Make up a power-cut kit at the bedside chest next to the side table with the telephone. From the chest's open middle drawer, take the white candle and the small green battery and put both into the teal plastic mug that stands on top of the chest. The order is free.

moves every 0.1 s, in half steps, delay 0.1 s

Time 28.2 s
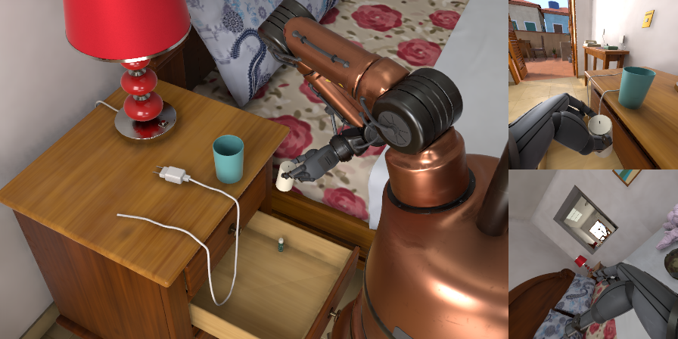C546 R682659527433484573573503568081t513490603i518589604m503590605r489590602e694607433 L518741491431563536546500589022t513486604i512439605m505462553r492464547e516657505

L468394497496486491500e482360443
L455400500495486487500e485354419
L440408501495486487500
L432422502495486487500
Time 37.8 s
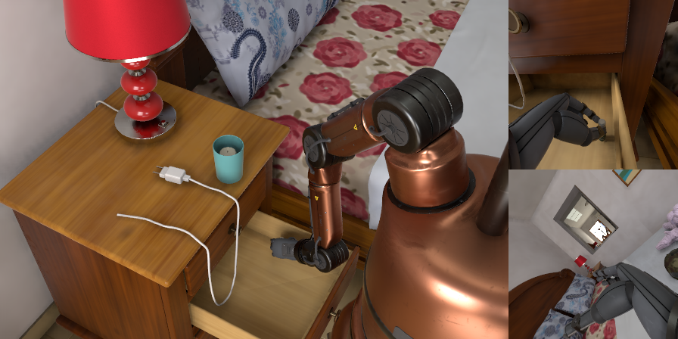C546 R682659527433484573573503568081t513490603i518589604m503590605r489590602e694607433 L516824500499573568600500501001t513470604i514450605m505463560r492466553e539720487

Lm500500497r500500498
Lt500496498i500503499r500500498
Lt500496498i500503499m500500497r500500498
Lt499501502i499498502m500500506r500500505
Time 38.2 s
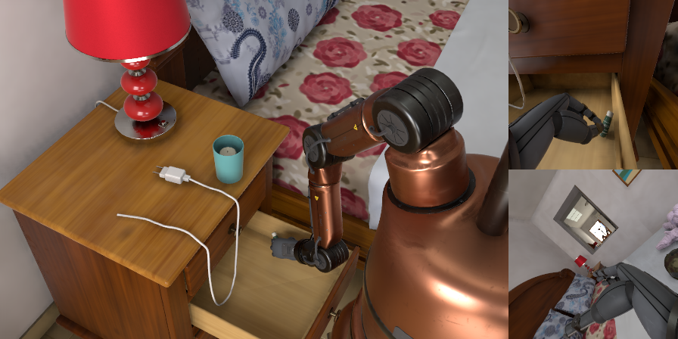C546 R682659527433484573573503568081t513490603i518589604m503590605r489590602e694607433 L516824500499573568600500501000t513464603i514455603m506463557r492466551e539720487

Lt499502502
Lt500501502i500499502
Lt500498501i500503501
Li500504500
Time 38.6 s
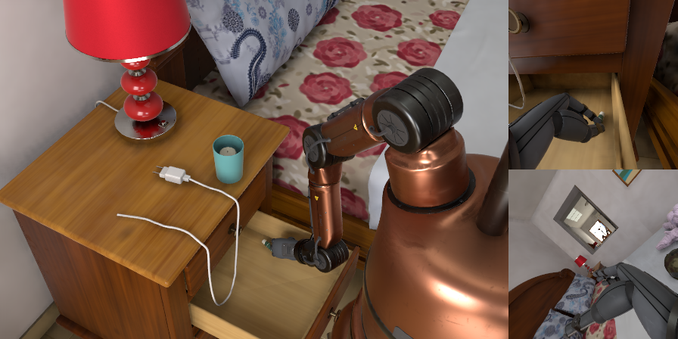C546 R682659527433484573573503568081t513490603i518589604m503590605r489590602e694607433 L516824500499573568600500501000t512466604i513452605m506464562r492466555e539720487

Lt500499499i500505499
Lt500493498i501508498m500500499r500500499
Lm500500497r500500497
Lt501494498i501506498
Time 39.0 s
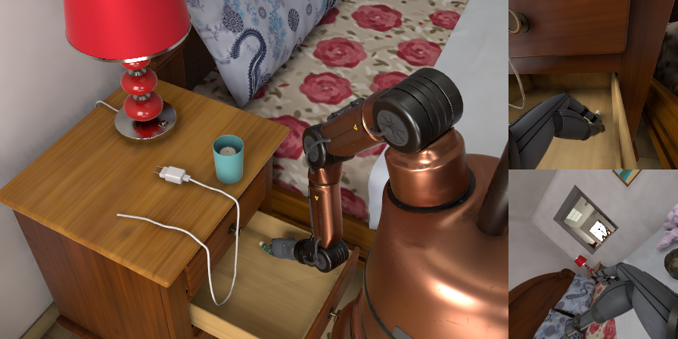C546 R682659527433484573573503568081t513490603i518589604m503590605r489590602e694607433 L516824500499573568600500501000t512465605i514455606m506463562r492466555e539720487

Lt501496499i501505499m500500497
Lm500500499
Lt501494498i501506498
Lt501495498i501505498r500499499
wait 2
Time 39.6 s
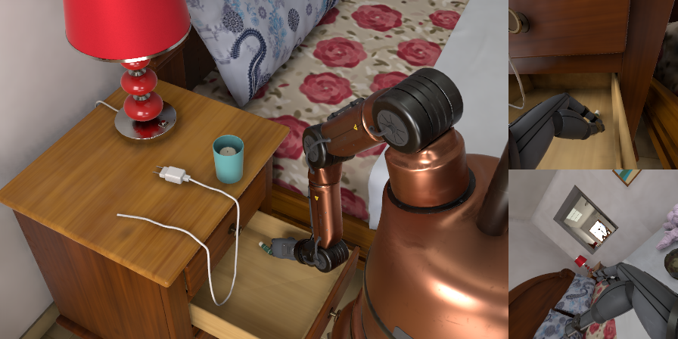C546 R682659527433484573573503568081t513490603i518589604m503590605r489590602e694607433 L516824500499573568600500501000t512464605i514456606m506463559r492466553e539720487

L498498500498496500500m500500499
L494498499495490497500t500498499i500503499m499500500
L491500496489482494500t500510500i499491501m500500502r500501502
L487500495487476493500t500517500i498482501m500500504r500501503
